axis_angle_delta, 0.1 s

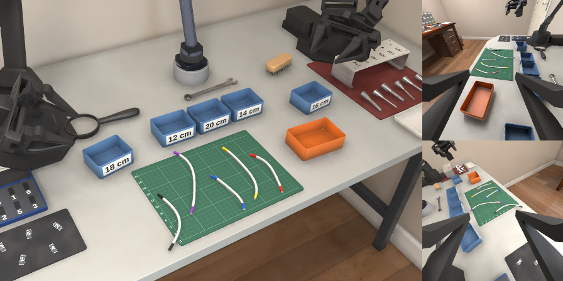R 319 -437 213, 32 80 -52, 89 -44 -14, 66. L 325 163 200, 21 -91 -37, -98 -18 -11, 66. Camera 996 -594 773, -62 42 -66, 52 85 5

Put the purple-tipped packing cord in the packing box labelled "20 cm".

right position: -0.4 1.5 -0.1; rotation: -0.54 -0.03 0.84 8.1
